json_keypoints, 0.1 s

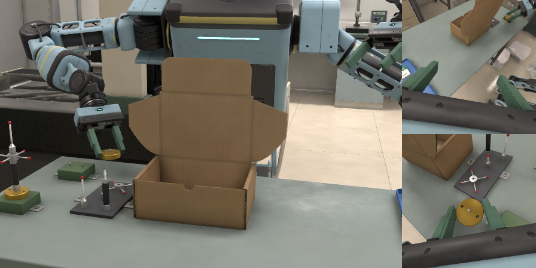R 451 -256 71, 59 48 -65, 63 -78 0, 49. L 356 346 288, 45 -64 -63, -86 -50 -10, 110. Base. Camera 1568 142 452, -95 -15 -28, -16 99 1
{"right": {"points": [379.6, -313.8, 148.6, 429.0, -229.7, 70.7, 472.0, -283.1, 70.5]}, "left": {"points": [302.2, 422.3, 363.4, 299.9, 313.2, 281.5, 411.5, 378.5, 294.4]}, "base": [0.0, 0.0, 0.000]}

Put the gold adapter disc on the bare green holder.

{"right": {"points": [387.6, -357.3, 150.0, 439.7, -276.7, 72.0, 477.3, -323.4, 71.9]}, "base": [-0.2, -0.1, 0.000]}
